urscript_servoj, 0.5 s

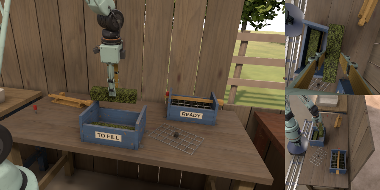R joints 22 13 124 10 34 -127, 591 -194 242, 18 3 -98, 98 11 19, 57. Torso joints 57. Base. Camera -301 -507 580, 92 17 -37, 19 -98 4
servoj([0.3900, 0.2223, 2.1729, 0.1804, 0.5958, -2.2137])
rq_move(172)
set_torso([0.057])
set_base([0.000, 0.000, 0.0000])

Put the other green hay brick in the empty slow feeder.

servoj([0.4245, 0.2134, 2.2018, 0.1502, 0.5544, -2.1204])
rq_move(179)
set_base([0.000, 0.000, 0.0001])
